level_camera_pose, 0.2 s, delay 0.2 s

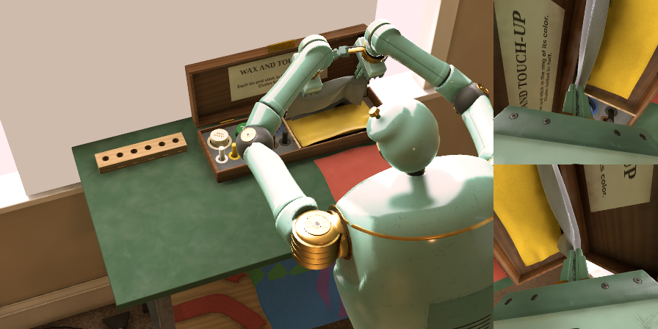R 299 1339 1656, -15 90 40, -30 -43 85, 2. L 123 1341 1593, -16 90 40, 30 43 -85, 2. Base. Camera 2272, -1 72 70, 100 2 0
R575835664485590540470457585002 L531835648484590540530543415002 B500500500

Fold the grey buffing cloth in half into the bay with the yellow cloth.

R576839660484590540470457585000 L532840644484590540530543415000
